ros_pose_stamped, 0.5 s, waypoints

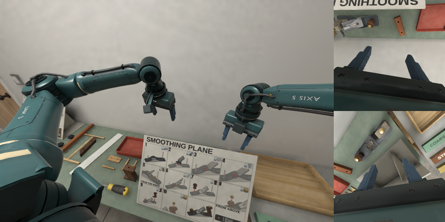R 519 -36 254, -1 1 -100, -26 -97 -1, 59. L 450 252 332, 34 0 -94, -1 100 0, 81. Base. Camera 108 44 598, 74 42 -53, 49 -87 0
right_pose: {position: {x: 0.5186, y: -0.0359, z: 0.2542}, orientation: {x: -0.991, y: 0.131, z: 0.004, w: 0.003}}
right_gripper: {position: 0.0595}
left_pose: {position: {x: 0.4496, y: 0.2515, z: 0.3315}, orientation: {x: -0.008, y: 0.985, z: 0.000, w: 0.173}}
left_gripper: {position: 0.0810}
base: {forward: 0.0000, left: 0.0000, turn_left: 0.000}

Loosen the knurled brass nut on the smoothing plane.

right_pose: {position: {x: 0.5623, y: -0.0380, z: 0.2000}, orientation: {x: -0.783, y: 0.622, z: -0.001, w: 0.004}}
right_gripper: {position: 0.0484}
left_pose: {position: {x: 0.4493, y: 0.2513, z: 0.3319}, orientation: {x: -0.008, y: 0.985, z: 0.000, w: 0.173}}
base: {forward: -0.0002, left: 0.0000, turn_left: 0.000}
